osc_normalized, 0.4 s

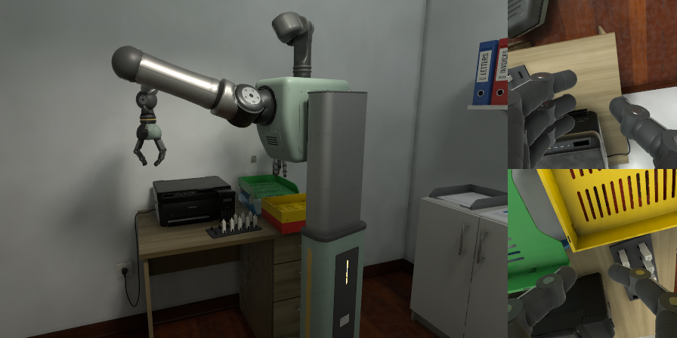R 458 -215 245, 6 17 -98, -89 45 2, 27, tips 0 -23 145, 23 101 131, 0 22 146, -23 103 129. L 444 424 374, -1 0 -100, 50 87 -1, 29, tips 0 25 145, 23 -22 147, 0 -22 147, -23 -23 147. Base. Camera -792 818 582, 80 -57 -19, -58 -81 -1

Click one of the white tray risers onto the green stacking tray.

[0.000, 0.122, -0.081, 0.027, -0.015, 0.049, 0.57, 0.000, 0.000, 0.000, 0.000, 0.000, 0.000, 0.000, 0.000, 0.000, 0.000, 0.000, 0.000, -0.005, -0.006, 0.004, 0.000, 0.000, 0.000, 0.54, 0.000, 0.000, 0.000, 0.000, 0.000, 0.000, 0.000, 0.000, 0.000, 0.000, 0.000, 0.000, 0.002, 0.002, 0.001]
